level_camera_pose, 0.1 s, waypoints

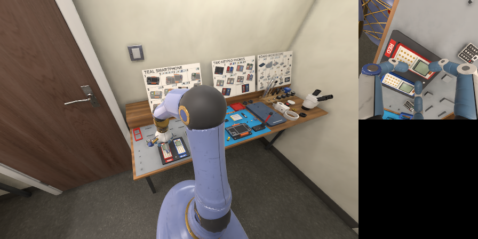R -82 608 404, 2 100 -4, -37 4 93, 45, tips 0 -30 133, 27 15 133, -26 15 133. Base. Camera 648, 0 69 72, 100 0 0
R479652351502600496463504593045t500500500i500500500m500500500 B500500500

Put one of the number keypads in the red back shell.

R479651351501600499463502593046
